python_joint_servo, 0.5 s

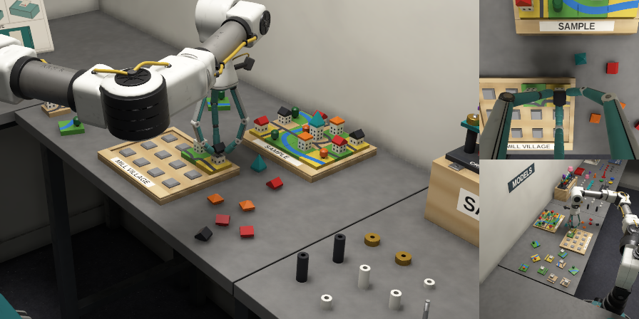R joints 95 74 -83 99 -89 96 -35, 495 -388 63, 0 0 -100, -50 -87 0, 25, tips 0 -19 199, 18 10 199, -15 9 199. Torso joints 277. Base. Camera -401 -1537 833, 56 67 -48, 77 -63 1
arm.servo_j([1.666, 1.293, -1.455, 1.731, -1.561, 1.680, -0.608])
arm.gripper.move(0.025)
arm.move_thumb(0.000, -0.019, 0.199)
arm.move_index(0.018, 0.010, 0.199)
arm.move_middle(-0.015, 0.009, 0.199)
torso.move(0.277)
base.move(0.000, 0.000, 0.000)

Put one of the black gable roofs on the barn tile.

arm.servo_j([1.656, 1.298, -1.458, 1.736, -1.565, 1.667, -0.607])
arm.gripper.move(0.010)
arm.move_thumb(0.000, -0.014, 0.198)
arm.move_index(0.012, 0.006, 0.197)
arm.move_middle(-0.010, 0.006, 0.198)
